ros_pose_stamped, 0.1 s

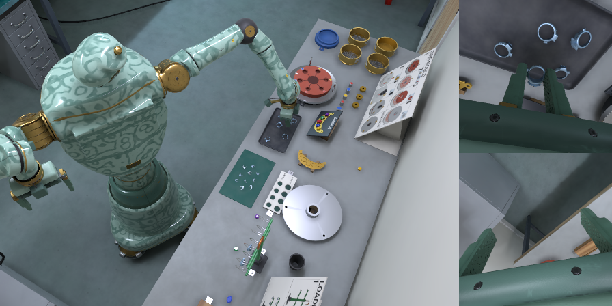R 321 -258 449, 0 0 -100, 0 100 0, 110. L 229 680 58, 9 11 -99, -69 72 1, 23. Base. Camera 969 -59 1454, -45 26 -86, 50 87 1
right_pose: {position: {x: 0.3207, y: -0.2580, z: 0.4492}, orientation: {x: 0.000, y: -1.000, z: 0.000, w: 0.000}}
right_gripper: {position: 0.1100}
left_pose: {position: {x: 0.2287, y: 0.6801, z: 0.0575}, orientation: {x: -0.371, y: 0.926, z: 0.032, w: 0.064}}
left_gripper: {position: 0.0232}
base: {forward: 0.0000, left: 0.0000, turn_left: 0.000}

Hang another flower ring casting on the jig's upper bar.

right_pose: {position: {x: 0.3208, y: -0.2583, z: 0.4491}, orientation: {x: 0.000, y: -1.000, z: 0.000, w: 0.000}}
left_pose: {position: {x: 0.2337, y: 0.6739, z: 0.0641}, orientation: {x: -0.342, y: 0.937, z: 0.032, w: 0.069}}
left_gripper: {position: 0.0002}
